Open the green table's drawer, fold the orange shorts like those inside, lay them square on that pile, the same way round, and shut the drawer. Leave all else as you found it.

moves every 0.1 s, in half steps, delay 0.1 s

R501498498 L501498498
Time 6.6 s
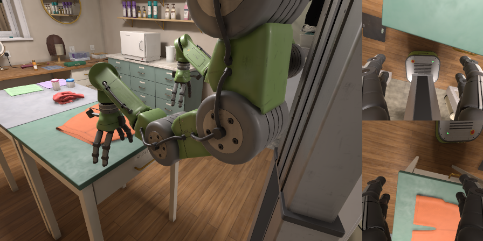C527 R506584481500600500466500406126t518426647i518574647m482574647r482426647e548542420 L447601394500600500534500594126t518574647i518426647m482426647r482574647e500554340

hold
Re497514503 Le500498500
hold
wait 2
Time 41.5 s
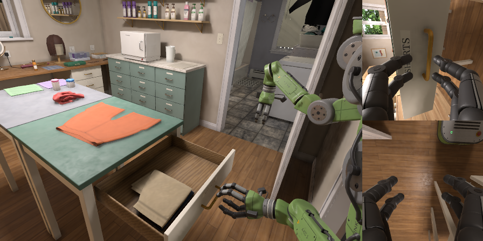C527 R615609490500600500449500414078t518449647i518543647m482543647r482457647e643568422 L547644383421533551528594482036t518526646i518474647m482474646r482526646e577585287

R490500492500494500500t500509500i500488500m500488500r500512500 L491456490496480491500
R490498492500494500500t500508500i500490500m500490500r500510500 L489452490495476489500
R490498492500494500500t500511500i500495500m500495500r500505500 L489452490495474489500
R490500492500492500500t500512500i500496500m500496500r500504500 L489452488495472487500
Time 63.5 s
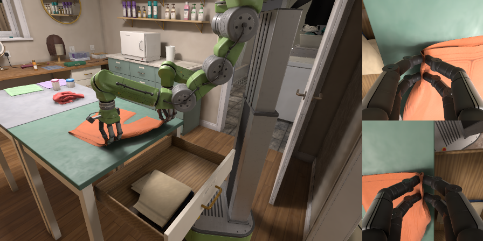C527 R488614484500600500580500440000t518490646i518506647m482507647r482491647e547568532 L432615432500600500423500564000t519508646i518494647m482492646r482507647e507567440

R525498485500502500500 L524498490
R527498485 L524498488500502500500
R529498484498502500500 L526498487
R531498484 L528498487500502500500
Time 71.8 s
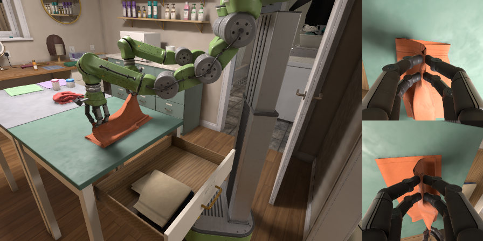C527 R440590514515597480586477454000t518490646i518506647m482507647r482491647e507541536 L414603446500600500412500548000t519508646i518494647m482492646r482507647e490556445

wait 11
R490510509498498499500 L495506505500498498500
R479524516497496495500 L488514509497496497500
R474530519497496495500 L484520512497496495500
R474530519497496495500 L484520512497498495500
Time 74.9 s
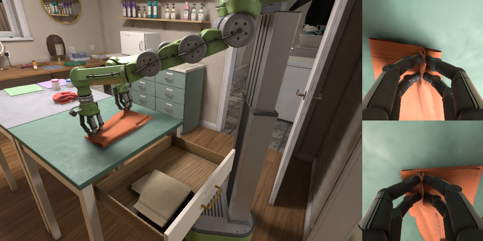C527 R424618523523596484586472458000t519490646i518506647m482507647r482491647e484535538 L404619451509599494410510543000t518508646i518494647m482492646r482507647e474535450

hold
hold
R517482496500500502500 L513488495
R528464489499500504500 L521480493500502502500
R537454484500500506500 L527476491503502503500
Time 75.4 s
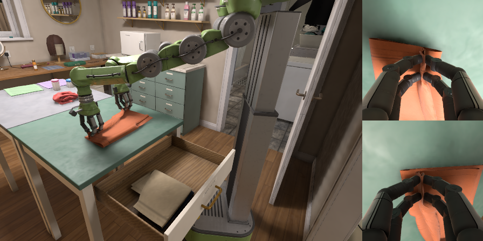C527 R425616523522596484587473458000t519490646i518506647m482507647r482491647e490540538 L405618451508599494410510543000t518508646i518494647m482492646r482507647e478543449

R541448482500500506500 L530470488503502503500
R544444479500502506500 L529468484503504503500
R544446477497502505500e544526495 L527470485503504503500
R544450477497502505500 L526472487503502503500
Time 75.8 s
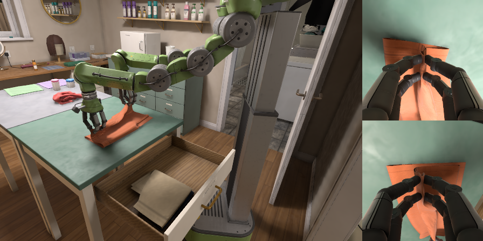C527 R432607519517597484587478457000t519490646i518506647m482507647r482491647e499545537 L410612449505600496411507545000t518508646i518494647m482492646r482507647e484551448

R542456479497502505500 L526476487500502502500
R544460477497502505500 L528478487500504502500
R544462477497502505500 L526478487502504501500
R546466476497502505500 L526480487
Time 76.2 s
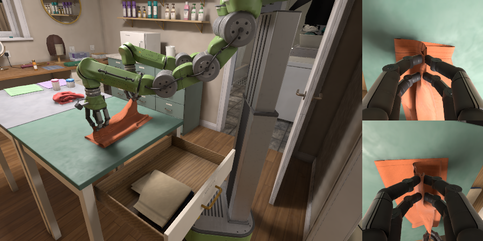C527 R441597514512598482587481455000t519490646i518506647m482507647r482491647e509549536 L414607446503600497412504547000t518508646i518494647m482492646r482507647e490556446

R546470476497502505500 L525482485500502502500
R543472475497502503500 L525482485500502502500
R543472475497502503500 L525484485502504500500
R543474475497502505500 L524484488502504500500
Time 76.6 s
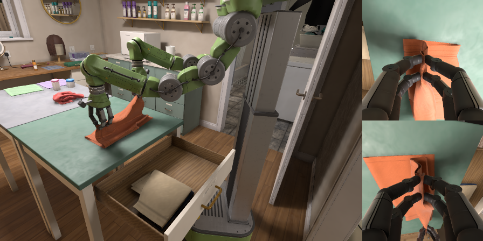C527 R450591509507598479587484454000t519490646i518506647m482507647r482491647e518551535 L420604443501600499413502549000t519508646i518494647m482492646r482507647e494558444

R544476477497504505500 L526486487
R546478476497504503500 L526484487500502502500
R545482474497504503500 L526486487500504502500
R545484474495504503500 L523488486500504500500
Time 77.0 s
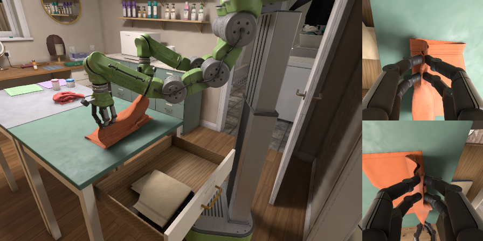C527 R459586503503597477587486452000t519490646i518506647m482507647r482491647e527552535 L424601440500600500414500551000t519508646i518494647m482492646r482507647e499560443

R545488474495502505500 L523490486
R542490477497502505500 L522492488500502500500
R527496485 L515496494
R511498495
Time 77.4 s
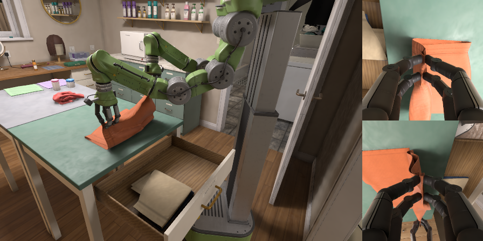C527 R468583497499597475586488450000t519490646i518506647m482507647r482491647e535555535 L429599437500600500415500553000t519508646i518494647m482492646r482507647e502560442

R502500501498500499500
hold
L502498501
R502498501
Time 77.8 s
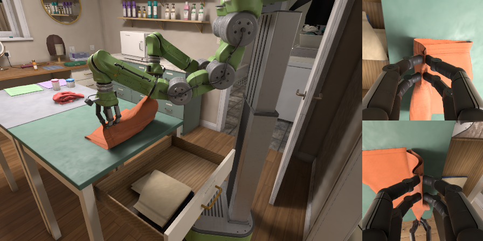C527 R469583497499596474586487450000t518490646i518506647m482507647r482491647e536556535 L429599437500600500415500553000t519508646i518494647m482492646r482507647e503560442

hold
hold
hold
hold
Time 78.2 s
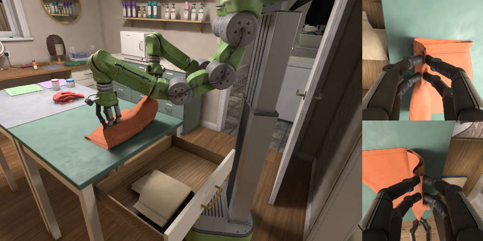C527 R469583497499596474586487450000t518490646i518506647m482507647r482491647e536556535 L430599437500600500415500553000t519508646i518494647m482492646r482507647e503560442

hold
hold
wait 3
R488500509501500498500 L495498505
R471500517500500494500 L486500510500500498500
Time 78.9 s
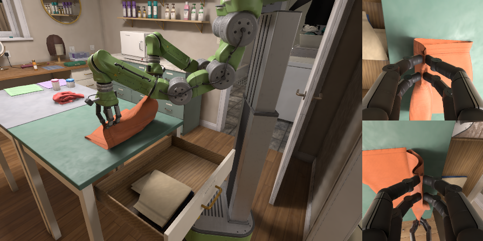C527 R469583497499596474586487450000t518490646i518506647m482507647r482491647e536556535 L430599437500600500415500553000t519508646i518494647m482492646r482507647e503560442

R464502521500498494500 L482500511498498499500
R465504523500498494500 L482502511498496499500
R467504523500498494500 L483502513
R467504523500498494500 L483500513500498500500
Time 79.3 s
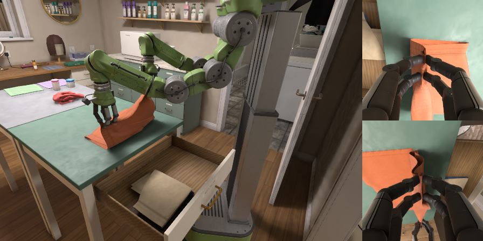C527 R462584501504597474586483451000t518490646i518506647m482507647r482491647e528552535 L426599438501600499414502552000t519508646i518494647m482492646r482507647e499559443

R468508522500496494500 L484502512498498500500
R467512523500496492500e462464505 L484506512498496499500e489498505
R465516523500496492500 L483510513e475492506
R465520525500496492500 L481512513500496498500
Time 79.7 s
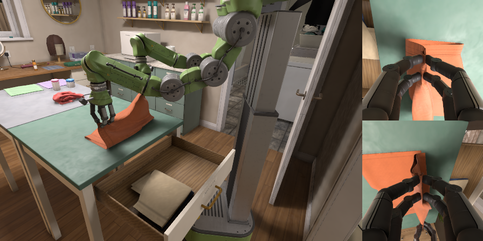C527 R454586505511596475586478453000t518490646i518506647m482507647r482491647e520547535 L422601441502600498414503550000t519508646i518494647m482492646r482507647e495558444

R467524525500496492500 L483514513498496499500
R468524522500496494500 L483514513498496499500
R468526522500496494500 L483514515498498499500
R468528522499498494500 L483516513498498499500
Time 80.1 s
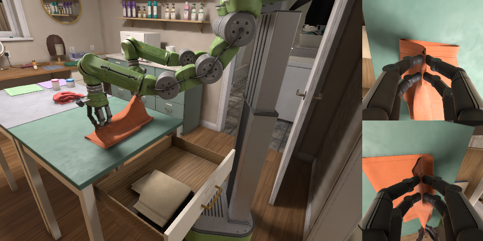C527 R446591510519595475585472456000t519490646i518506647m482507647r482491647e511543536 L417604444504600497412505548000t519508646i518494647m482492646r482507647e491556445

R468530522499498494500 L483518513498496499500
R470532520500496494500 L484518512500496498500
R474532519501496496500 L484518512500496498500
R477534516499498496500 L486518510498498499500
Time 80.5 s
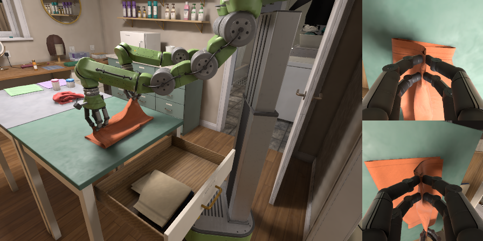C527 R439598515525594476585467458000t519490646i518506647m482507647r482491647e501542537 L413608446507600496411508546000t519508646i518494647m482492646r482507647e486552447

R481534515499498496500 L490518509498498499500
R483532515501498498500 L492516508498498499500
R485532514 L491514506
R486532512502500500500 L493514506498500499500
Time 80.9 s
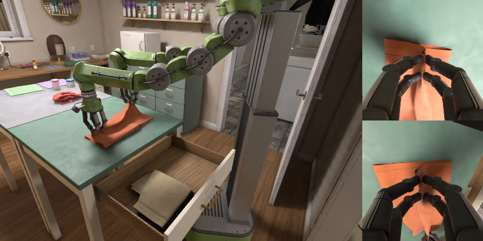C527 R434606518529593476584463460000t519490646i518506647m482507647r482491647e493540538 L410613448509599494411510544000t518508646i518494647m482492646r482507647e482548448

R488534509502500500500 L493516506
R488534509502500500500 L494514508498500499500
R492534508502498500500 L495514505498500499500e465444507
R495530505502498500500 L499510504498500499500e464432505
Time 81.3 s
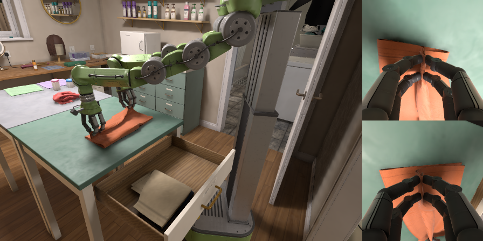C527 R431614520530593477584463460000t519490646i518506647m482507647r482491647e487538539 L407617449510599493411513544000t518508646i518494647m482492646r482507647e478541449

R501518504502500500500 L505504503
hold
hold
R508496500500500502500
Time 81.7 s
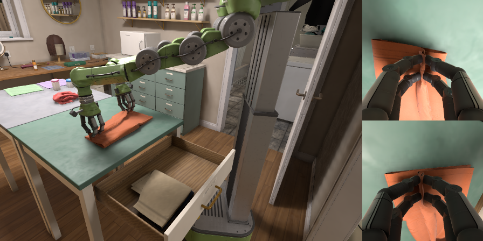C527 R429618521531593479583462460000t519490646i518506647m482507647r482491647e483534539 L406619450511599491411514544000t518508646i518493647m482492646r482507647e474533450

hold
hold
hold
hold
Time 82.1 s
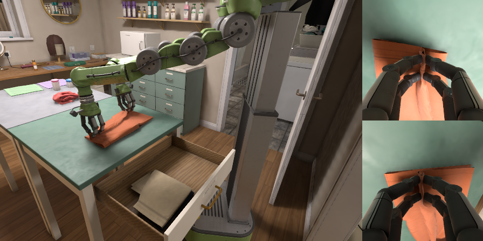C527 R429618521531593479584463460000t519490646i518506647m482507647r482491647e483534539 L406619450511599492411514544000t518508646i518494647m482492646r482507647e474534450

Rt500527484i500461470m500461471r500541471 L508496500502498500500t500473483i500540471m500537474r500462472
Rt500510494i500483488m500482488r500520488 L506496500t500490493i500518488m500517489r500482488
R507496502t500490500i500511498m500510498r500492498e504510499 Lt500512499i500490498m500491499r500510498e500496498
R505494503502500501500t500482501i500522500m500520500r500481500e506514500 L505494503500500502500t500519501i500478500m500480501r500520500
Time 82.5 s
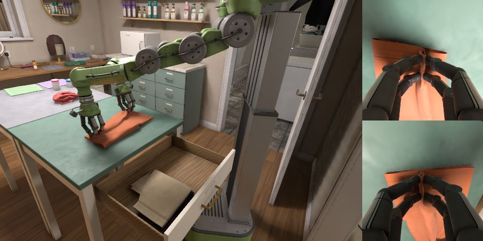C527 R429618521531593479584463460001t519490646i518506647m482508647r482491647e483535539 L406619450511599492411514543000t518509646i518494647m482492646r482508647e473532450

R503494503503500503500t500480502i500525501m500523501r500478501e506514499 L505494503503500503500t500521502i500475501m500477502r500523501e508524500
R501494504t500488501i500517501m500517501r500484501e504506499 L503492503t500512501i500482501m500484501e512524497
R503496503501500504500t500497500i500506500m500506500r500494500e502506501 L505496503503500503500t500503500i500494500m500494500r500506500e510518498
R501494504503500505500e504504499 L501494504503500505500e504510499
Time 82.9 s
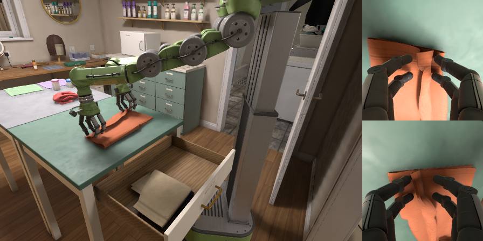C527 R428618521529594480584465459041t519471647i518528647m482528646r482472647e485538539 L405618451510599494411512543041t519529647i518472646m482472647r482528646e475537450

R501494506503500505500i500498500m500498500r500502500e502504500 L501494504503500505500m500501500r500498500e504506499
R500494506503500505500t500507499i500489498m500490498r500511498e500504500 L501496506503500503500e504504499
R496496507503500505500t500512497i500482495m500482495r500518495e502500500 L498494507503500505500
R492496508506500507500t500512497i500483495r500517495 L494494508504500507500
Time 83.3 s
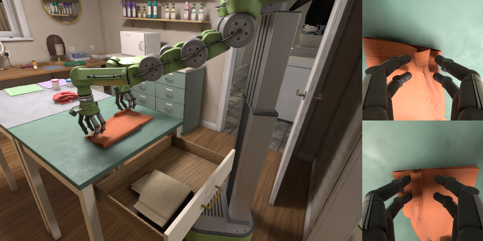C527 R426617522525595483586470458033t519475646i518524646m482524645r482476646e486540538 L404618452506600497410507543041t519528646i518472646m482472646r482528646e476541449

R486496512507500511500i500491498m500491498r500509498 L492494508506500509500
R483494515507500513500t500493503i500511504m500511504r500489504 L488494511506500509500
R481494515510500514500t500488503i500517505m500516505r500483505 L488494511507500511500
R479494516510500514500 L486492512507500511500
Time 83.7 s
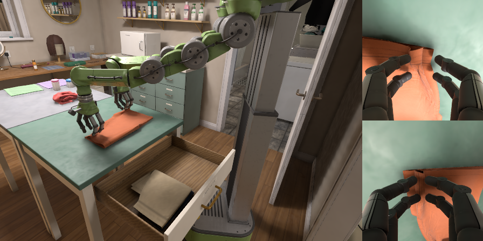C527 R423617525520597487587477457015t519483644i518513643m482514643r482487643e487542538 L401617454501600500410501543041t519528646i518471646m482472646r482528646e477542449

R481496515509500512500 L488494511506500509500
R483494515509500512500 L488490511506500509500
R486490512507500511500 L494490510504500509500
R488488511506500509500 L494488508504500507500
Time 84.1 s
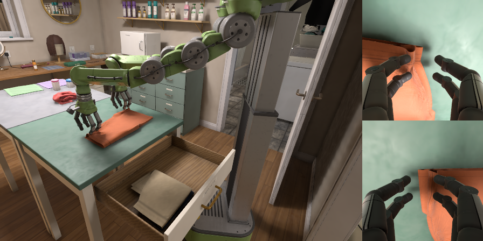C527 R417616528510599494589488456040t519472647i518528647m482528647r482472647e488543538 L397616456495600505410493543041t519528646i518471646m482472646r482528646e477543449

R488482511506500509500 L496482509504500507500
R492480510504500509500 L496480509503500505500
R494478508504500507500 L498478509503500505500
R492474510504500507500 L496472507503500505500
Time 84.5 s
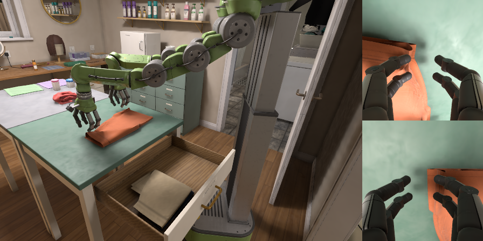C527 R414613530504600498589496456040t519472647i518528647m482528647r482472647e489544538 L395614458490599507411488543041t519528646i518471646m482472646r482528646e479545449

R492470508504500507500 L500472506503500503500
R496472507503500505500 L500472506503500503500
R499480504 L501480504
hold
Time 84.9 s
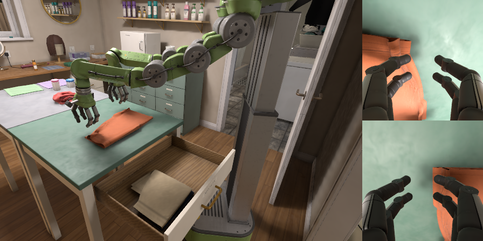C527 R411608532499600500589501455041t519472647i518528647m482528647r482472647e489544538 L393608460486599510411484543041t519528646i518471646m482472646r482528646e480546449

hold
hold
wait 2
R506496500
L506496499
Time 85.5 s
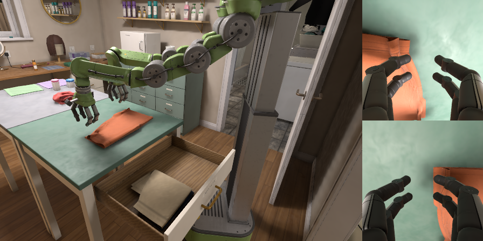C527 R411607532499600501590501456041t519472647i518528647m482528647r482472647e489544538 L393607460486599510411483542041t519528646i518471646m482472646r482528646e480546449

hold
L504498499
hold
R506498499 L506498499
R520500489 L522498488498502499500
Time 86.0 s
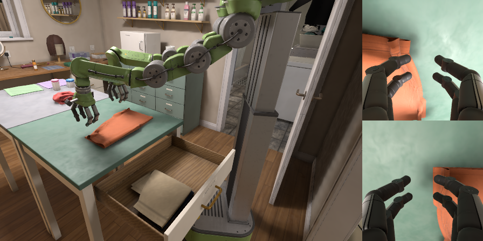C527 R411607532499600501590501456041t519472647i518528647m482528647r482472647e490544538 L393607459486599510411483543041t519528646i518471646m482472646r482528646e480546449

R534500481500502500500 L535498475495504495500
R543500475 L542500469494504493500
R543500475500502498500 L542500469495504495500
R540504478 L540502471495506495500
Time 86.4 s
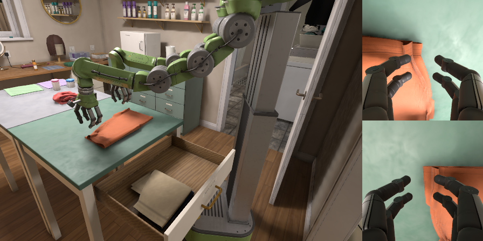C527 R418607528499600501589501455041t519472647i518528647m482528647r482472647e495550536 L400608454490599507412488545041t519528646i518471646m482472646r482528646e483551448

R538504478500502498500 L539504474496506493500
R538506478 L535506475496506493500
R538506480500502498500e511508495 L535506475494506493500e511520493
R540512478e525528492 L537510474494506493500e503510497
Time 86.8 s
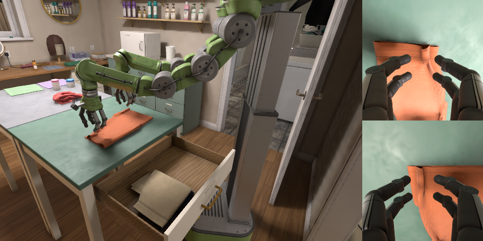C527 R426609523500600500588500453041t519472647i518528647m482528647r482472647e501556534 L408609448494600504413493549041t519528646i518471646m482472646r482528646e488556445

R542518477500504500500e513522495 L537516474494506493500e513518493
R538522480e527530493 L533522477496508493500e505510497
R533524483e512518497 L527526483497506495500e509514496
R520524491e514518499 L516522490497504497500e504506499
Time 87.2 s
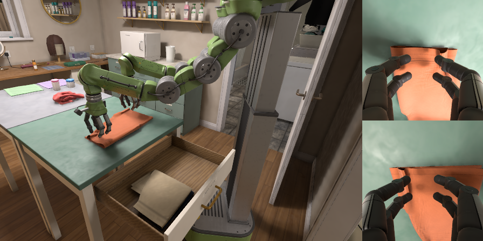C527 R433613518500600500587500451041t519472647i518528647m482528647r482472647e508562533 L415613443499600501416499554041t519528646i518471646m482472646r482528646e492560444

R512522497e504508499 L509522496e502508500
R506520500e500498500 L504518499500502500500e502506500
R504518501 L504518499e502504500
R504518501e500512500 L504516501500502500500e500498500
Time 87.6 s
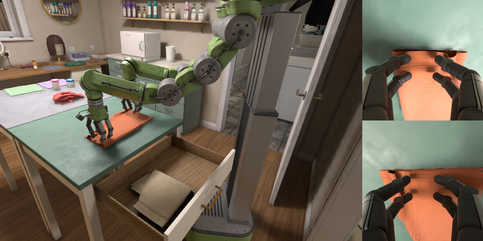C527 R435618517501600500587500452041t519472647i518528647m482528647r482472647e510564533 L416618442500600500417500555041t519528646i518471646m482472646r482528646e493563443

R504516501 L504516501
R502508501
L502500501
hold
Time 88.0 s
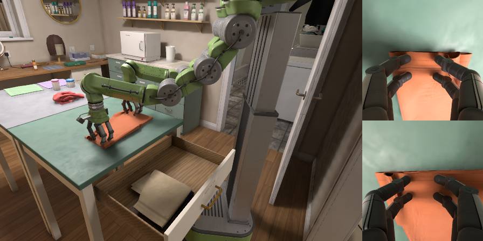C527 R435621517500600500587500452041t519472647i518528647m482528647r482472647e511566533 L416621442500600500417500556041t519528646i518471646m482472646r482528646e493563443

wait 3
L502500500
R500500502 L500500500
hold
L502498501m500501500
Lm500501500
Lm500501501
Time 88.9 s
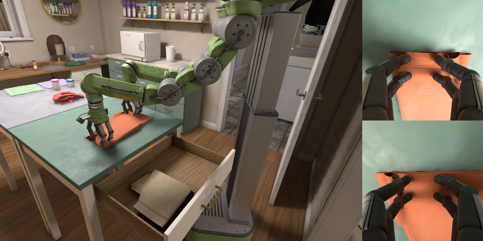C527 R435621517500600500587500452041t519472647i518528647m482528647r482472647e511566533 L416621442500600500417500556040t519528646i518471646m482472647r482528646e493563443

hold
R502500500 L502500501
R502502500
R502502501 L502500501
R502502501 Lt500500501
Ri500500499 L502502500
R502502501
Rr500500499 L502500501
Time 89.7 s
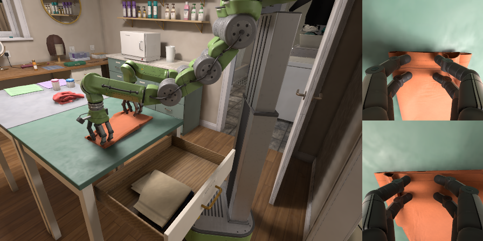C527 R435621517500600500587500451041t519472647i518528647m482528647r482472647e511566533 L416621442500600500417500556040t519528647i518471646m482472647r482528646e493563443

Rm500500499 Lm500500499
R502504501
Ri500499500 Lt500500499
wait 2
Ri500499501m500499501r500500501
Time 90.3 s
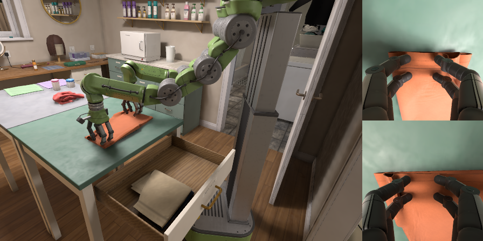C527 R435621517500600500587500451040t519472646i518528646m482528646r482472646e511566533 L416621442500600500417500556040t518528646i518471646m482472646r482528646e493563444

Lt500501500
R500502502t500493501i500507501m500507501r500493501 L500500502t500508500i500494500m500493500r500507500
R499502502t500486500i500514500m500514500r500485500 L499500502t500515500i500489500m500485500r500515500
R497502505t500478499i500522499m500522499r500477499 L497500505t500522500i500483501m500477500r500523500
R497502505t500473498i500529498m500528498r500472498 L497500505t499527499i500477500m500472499r500528499
R497502505t500471497i500534497m500533497r500469497 L497500505t499529497i500472498m500469497r500530497
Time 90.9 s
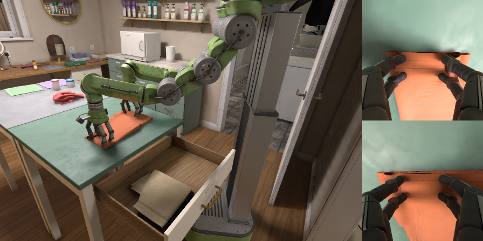C527 R434621518500600500587500452068t519456646i518540646m482541646r482458646e510565533 L415621442500600500417500556067t518543646i518460647m482458646r482543647e493562444

R499502504t499471496i500536495m500533495r500468495 L497498505t500531495i500469496m500467495r500531495
R497500505i500527495m500526495r500475495 L497498505t500524495i500474496m500474495r500521496
R497498503t500501502m500515496r500499501 L497498505t500520495i500476495m500487497r500502500
R497500503t501511503i500503499m500493502r500511503 L497500505t500518495i500474494m500508503r500490503
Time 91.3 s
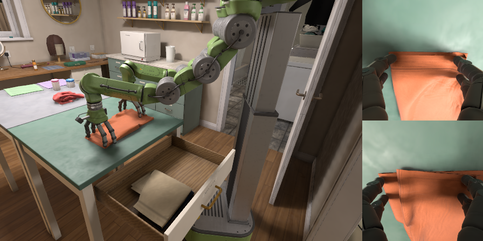C527 R433622518500600500587500452126t518425643i518578642m482577642r482423642e509565533 L414621443500600500417500556100t518562646i518446648m482422642r482576643e492561444

R497500503t501512503i500487504m500485505r500514504 L497498505t500516496i500473493m500515505r500487504
R497500505t500515502i500480507m500480507r500515504 L497498505t501516496i500472492m500515504
R497500505t500524502i500464508m500467506r500529504 L495500505t501510499i500485496m500507503r500495502
R497500505t500534499i500449503m500451501r500546500 L497500505t500483504i500522503m500514503r500485502
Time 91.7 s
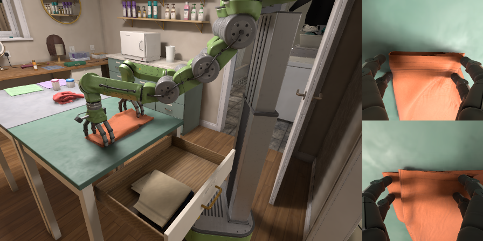C527 R432622519500600500587500452110t519442647i518568646m482565646r482440647e508564533 L413621444500600500417500556126t518575643i518423643m482435646r482564646e491560444

R495502505t500533497i500445498m500446496r500549495 L497500505t500467506i500547505m500531503r500468502
R496506507t500520496i500461495m500462494r500531494 L495500505t500458502i500560497m500549498r500451496
R494506508t500515495i500475490m500480491r500516492 L495502503i500543494m500538496r500461495
R494502508t500506498i500496495m500500497r500498498 L497502503t500481496i500524493m500521493r500476493
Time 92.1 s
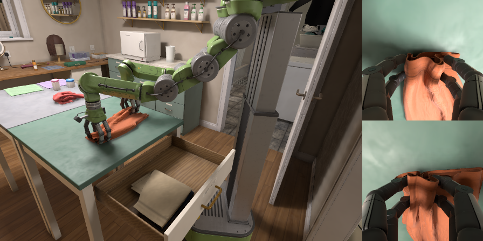C527 R431621519501600500587499451025t519477644i518518647m482515645r482487644e507563533 L412621445500600501417500556049t518538648i518473646m482470649r482530648e489559445

R495500505t500509500i500496497m500497498r500502499 L497500503i500503498m500502496r500496497
R497498505t500508501i500501501m500500501r500500501 L499498502t500499499i500494502m500493500r500505500
R499498504t500505502i500502502m500501502r500499502 L499498502t500491499i500502502m500501500r500497500
R499500504i500504502m500503502r500496502 L499498504t500494500i500502502m500501501r500498501
